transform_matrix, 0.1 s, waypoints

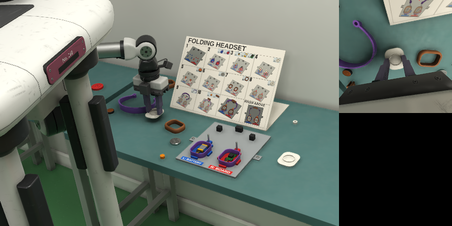R 661 -88 772, 0 0 -100, -27 -96 0, 34. Base. Camera -642 -601 1546, 82 29 -49, 27 -96 -10
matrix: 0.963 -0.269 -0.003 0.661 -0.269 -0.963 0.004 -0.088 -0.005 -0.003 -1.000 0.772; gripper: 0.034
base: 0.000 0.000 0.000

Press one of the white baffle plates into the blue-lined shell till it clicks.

matrix: 0.963 -0.269 -0.004 0.621 -0.269 -0.963 0.005 -0.131 -0.005 -0.004 -1.000 0.822; gripper: 0.000
